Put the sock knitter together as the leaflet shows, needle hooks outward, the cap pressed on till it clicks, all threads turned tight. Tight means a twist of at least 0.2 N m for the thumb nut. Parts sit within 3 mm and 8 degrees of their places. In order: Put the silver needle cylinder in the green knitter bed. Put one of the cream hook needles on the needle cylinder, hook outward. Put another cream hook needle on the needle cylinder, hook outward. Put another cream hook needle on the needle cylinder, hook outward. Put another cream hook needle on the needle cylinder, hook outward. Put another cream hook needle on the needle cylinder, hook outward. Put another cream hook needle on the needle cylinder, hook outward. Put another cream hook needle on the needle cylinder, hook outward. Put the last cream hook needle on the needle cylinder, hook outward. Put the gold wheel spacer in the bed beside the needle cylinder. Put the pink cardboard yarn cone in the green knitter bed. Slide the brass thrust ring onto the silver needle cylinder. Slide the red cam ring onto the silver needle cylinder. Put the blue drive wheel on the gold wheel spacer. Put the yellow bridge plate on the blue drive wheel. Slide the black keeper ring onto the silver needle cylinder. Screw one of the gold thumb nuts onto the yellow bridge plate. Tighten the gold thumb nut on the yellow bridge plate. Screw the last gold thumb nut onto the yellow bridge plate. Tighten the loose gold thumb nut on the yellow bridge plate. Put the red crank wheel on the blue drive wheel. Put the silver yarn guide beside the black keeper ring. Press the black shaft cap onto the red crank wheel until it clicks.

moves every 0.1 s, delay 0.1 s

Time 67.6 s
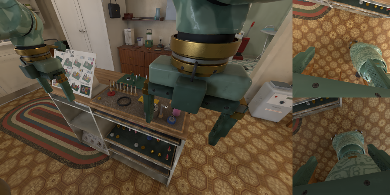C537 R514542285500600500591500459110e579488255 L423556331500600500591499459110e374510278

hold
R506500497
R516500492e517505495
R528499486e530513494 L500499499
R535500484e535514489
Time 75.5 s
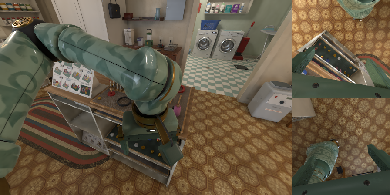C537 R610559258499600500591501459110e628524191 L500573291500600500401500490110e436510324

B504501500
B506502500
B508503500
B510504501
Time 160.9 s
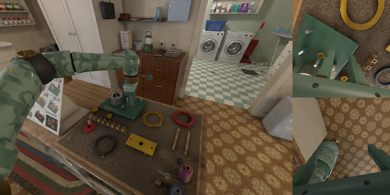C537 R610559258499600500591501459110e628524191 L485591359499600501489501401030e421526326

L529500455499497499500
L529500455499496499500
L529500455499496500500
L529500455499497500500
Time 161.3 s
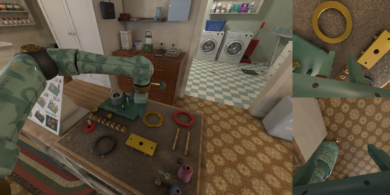C537 R610559258499600500591501459110e628524191 L496591341500600500494500400030e426524327

L529499456500497499500e529486500
L529499455500496499500e532486499
L529499455499496500500
L529500455499497500500
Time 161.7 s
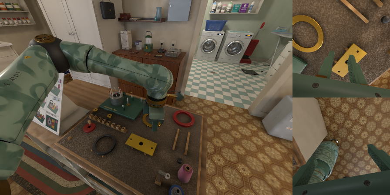C537 R610559258499600500591501459110e628524191 L510591319500600500500500400030e443517327

L529499456500497499500
L529499455500497499500
L528499457499497499500
L526499460499497499500
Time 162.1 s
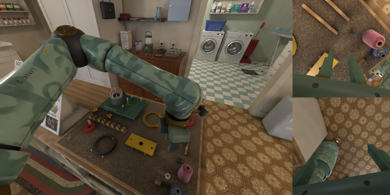C537 R610559258499600500591501459110e628524191 L523591299500600500505500400030e460513323

L521500467499497499500
L514502477
L508502487
L503501494
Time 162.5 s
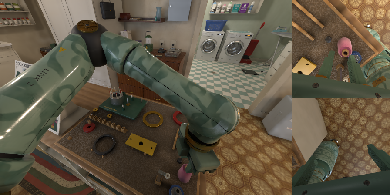C537 R610559258499600500591501459110e628524191 L530591287500600499509499400030e469511320

hold
L500499499500499500500
L500499500
hold
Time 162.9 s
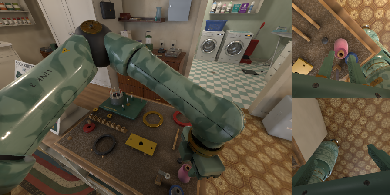C537 R610559258499600500591501459110e628524191 L531591286500600499509499400030e471511319

L499502500
L500505500
L500508500
L500509500
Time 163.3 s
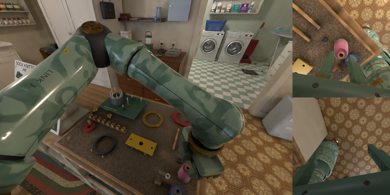C537 R610559258499600500591501459110e628524191 L531592286500600499509499400030e471512319

L499507500
hold
hold
L500499500500501500470
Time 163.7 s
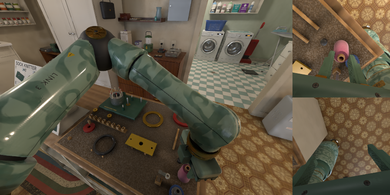C537 R610559258499600500591501459110e628524191 L531595286500600499509499400030e472514320

hold
hold
hold
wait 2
L500487499
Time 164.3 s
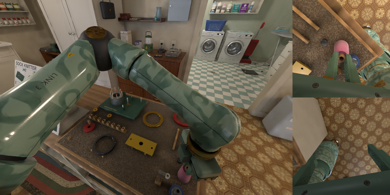C537 R610559258499600500591501459110e628524191 L531595286500600499508499400014e472514320

L499476501500499500500
L496478508500496500500
L492486517500492500500
L487492531500485500500
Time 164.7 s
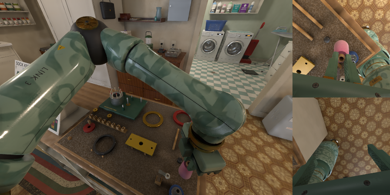C537 R610559258499600500591501459110e628524191 L531588288500600499511499401014e469509319

L482495543500480500500
L479496548500478500500
L479495550500477500500
L479495551500476501500
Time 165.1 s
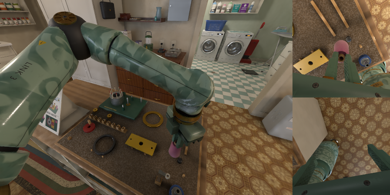C537 R610559258499600500591501459110e628524191 L524585305501600499538498408014e456508322

L478496550500476501500
L478496551501476501500
L479496551501477500500
L479495551501477500500
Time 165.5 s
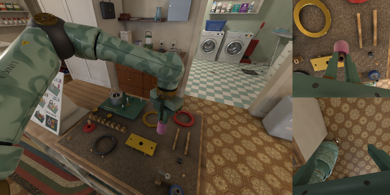C537 R610559258499600500591501459110e628524191 L513584331500600498572499431014e443509324

L479495550500476500500
L479496550500477501500
L479496551501477501500e496512505
L479496550501476500500e499518507
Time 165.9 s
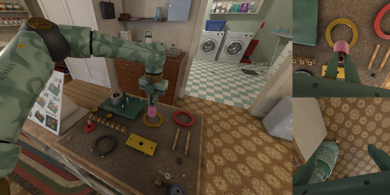C537 R610559258499600500591501459110e628524191 L505582351500600498590499457014e440511325

L479496550501476500500e504516506
L480496548501478501500e511517506
L483497544501480501500e515518505
L487498533501485500500e515513503
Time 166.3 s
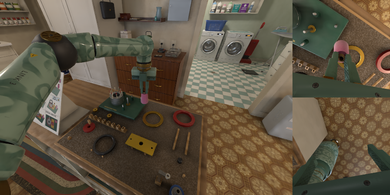C537 R610558258499600500591501459110e628524191 L496580373500600498600500492014e441518327

L491500520501490500500e512510503
L496500509501495501500e506507501
hold
L501499500
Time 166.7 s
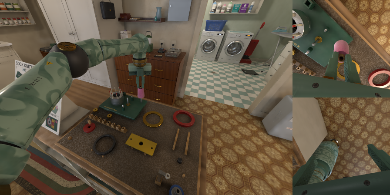C537 R610559258499600500591501459110e628524191 L492581384500600498600500509014e446523328

hold
hold
hold
hold
L500501499
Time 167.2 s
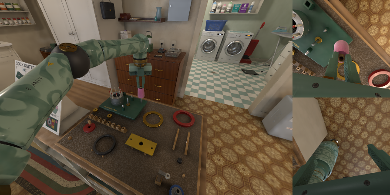C537 R610559258499600500591501459110e628524191 L492581384500600499600501509014e446524328

L501502499500500499500
L500504500
L499506500
hold
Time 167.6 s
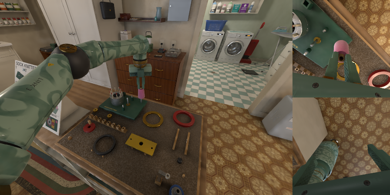C537 R610559258499600500591501459110e628524191 L492582384500600499600500509014e446524329

L500501499
hold
hold
L500508499
L500516499
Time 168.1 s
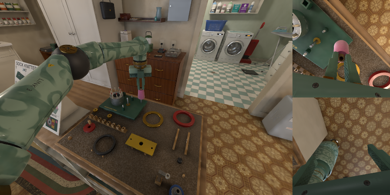C537 R610559258499600500591501459110e628524191 L492583384500600499600500509014e446525329

L500520500
L500518500
L500510500
hold
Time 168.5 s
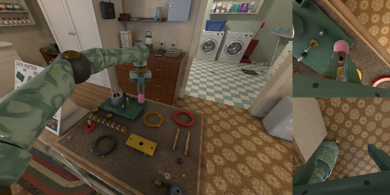C537 R610559258499600500591501459110e628524191 L492592384500600498600500509014e446529329

L500500499
hold
L500500499500500500512
hold
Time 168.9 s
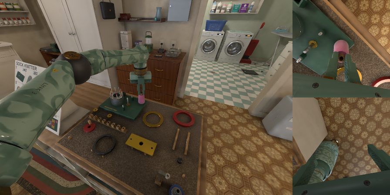C537 R610559258499600500591501459110e628524191 L492592384500600499600500509014e446529330

hold
L499500500
L499499500
L499493500
L501486498
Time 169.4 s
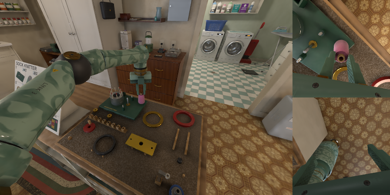C537 R610559258499600500591501459110e628524191 L492591384500600499600500509026e445529329

L505486492500502500500
L510490486500505500500
L518495476500508500500
L525500467500510500540e496489497
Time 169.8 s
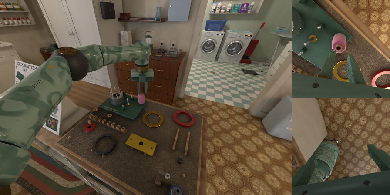C537 R610559258499600500591501459110e628524191 L497587378500600499600500502026e444525329

L524503467501510500540
L520506472500508500540
L515515479500506499540
L511525485500505499535
